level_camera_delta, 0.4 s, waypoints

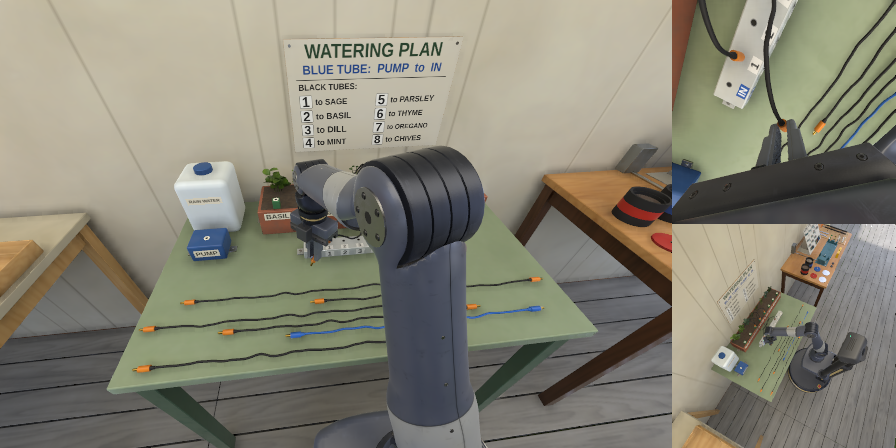R -56 519 473, -3 100 -5, 81 -1 -59, 11. Base. Head -6 41. Camera 609, 0 66 75, 100 0 0

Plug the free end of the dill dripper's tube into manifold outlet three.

R576492519540481476489 B500500500
